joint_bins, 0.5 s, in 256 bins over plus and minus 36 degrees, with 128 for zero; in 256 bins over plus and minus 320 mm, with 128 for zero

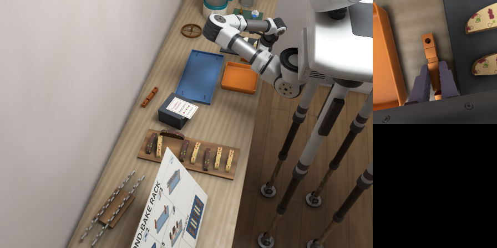R joints 21 104 103 127 99 89 -144, 378 -381 881, 37 -1 -93, -6 -100 -1, 16. Torso joints 641. Base. Camera 465 1083 2107, 10 -62 -77, -98 -18 2

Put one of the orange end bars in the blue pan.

73 143 93 128 110 131 181 1 128 128 128 128
